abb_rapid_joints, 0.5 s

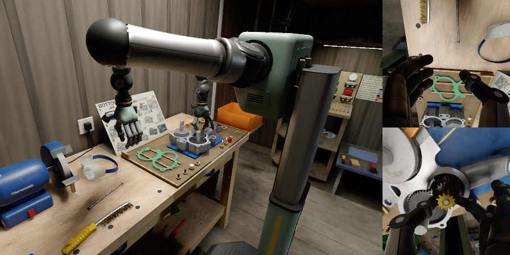R joints 96 26 -120 113 -63 -6 -81, 431 -117 125, -1 -1 -100, -26 -97 1, 26, tips 0 -23 145, 23 78 145, 0 20 146, -23 78 145. L joints 113 66 -121 115 -77 4 -43, 451 371 232, -1 0 -100, 100 -1 -1, 42, tips 0 31 144, 23 -30 146, 0 -29 146, -23 -29 146. Torso joints 919. Base. Camera -198 833 632, 54 -74 -40, -80 -60 4
T_ROB_R: MoveAbsJ [95.5,25.7,-120.3,112.9,-62.6,-5.5,-80.7], vmax, fine, tool0;
T_ROB_R: g_MoveTo 25.5;
T_ROB_R: Set_thumb [0.0,-22.7,144.8];
T_ROB_R: Set_index [23.0,78.1,145.3];
T_ROB_R: Set_middle [0.0,20.5,146.3];
T_ROB_R: Set_ring [-23.0,77.9,144.8];
T_ROB_L: MoveAbsJ [112.7,65.7,-120.8,114.6,-77.3,4.4,-43.5], vmax, fine, tool0;
T_ROB_L: g_MoveTo 42.0;
T_ROB_L: Set_thumb [0.0,30.8,144.5];
T_ROB_L: Set_index [23.0,-29.6,146.3];
T_ROB_L: Set_middle [0.0,-29.0,146.3];
T_ROB_L: Set_ring [-23.0,-29.3,146.5];
Set_torso [919.5];
Set_base [0.0,0.0,0.0];

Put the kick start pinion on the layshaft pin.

T_ROB_R: MoveAbsJ [94.9,25.5,-120.5,112.3,-62.2,-6.0,-81.1], vmax, fine, tool0;
T_ROB_R: g_MoveTo 27.7;
T_ROB_R: Set_thumb [0.0,-24.0,144.7];
T_ROB_R: Set_index [23.0,78.0,145.4];
T_ROB_R: Set_middle [0.0,21.6,146.3];
T_ROB_R: Set_ring [-23.0,78.5,144.6];
T_ROB_L: g_MoveTo 42.1;
T_ROB_L: Set_thumb [0.0,31.5,144.4];
T_ROB_L: Set_index [23.0,-29.4,146.2];
T_ROB_L: Set_middle [0.0,-28.7,146.2];
T_ROB_L: Set_ring [-23.0,-29.1,146.5];
